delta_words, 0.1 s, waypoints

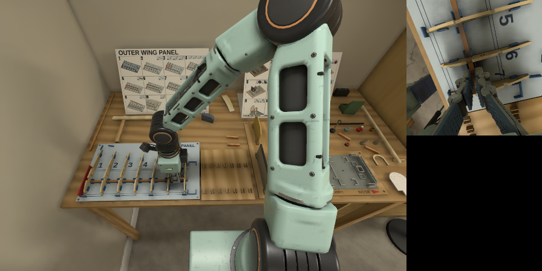R -100 643 315, 0 100 0, -2 0 100, 7. Base. Head -1 52. Camera 1536, 0 78 62, 100 0 0

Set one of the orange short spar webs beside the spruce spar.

R right 0 cw 1 open 14 B500501500 E503500
